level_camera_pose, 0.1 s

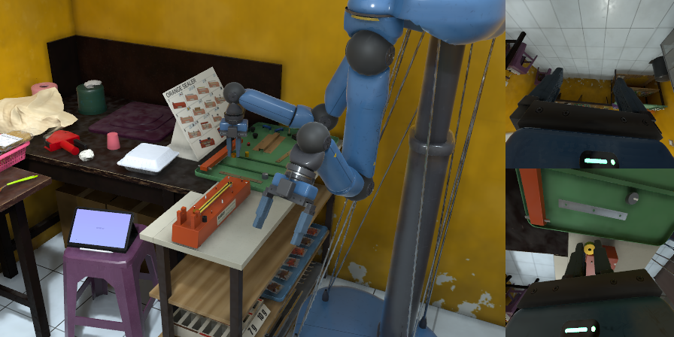R -53 803 1728, 0 100 1, 100 0 -10, 19. L 66 654 994, -35 82 -44, 78 0 -62, 94. Base. Camera 932, 1 45 89, 100 -2 0
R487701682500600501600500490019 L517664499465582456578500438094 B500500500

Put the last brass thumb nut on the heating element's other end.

R486701669500600500598500518000 L517663499
